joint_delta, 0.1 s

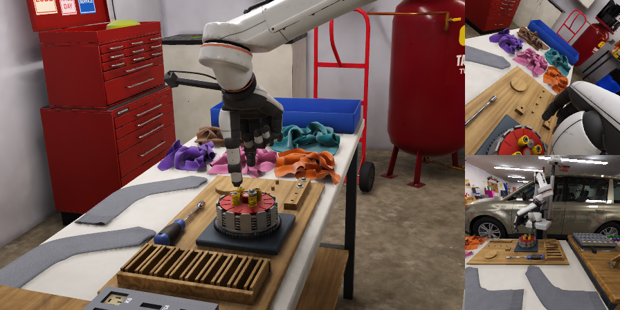R joints -26 24 90 -65 88 82, 637 136 156, -1 -1 -100, 38 -93 1, 59, tips 21 12 177, 21 123 178, 9 62 105, -14 57 94, -30 55 84. Torso joints 453. Base. Camera 11 933 506, 61 -74 -30, -78 -63 -4

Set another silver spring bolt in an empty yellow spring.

R507440584521366458488t500509500i500489500m500500500r500500500l500500499 B500500500
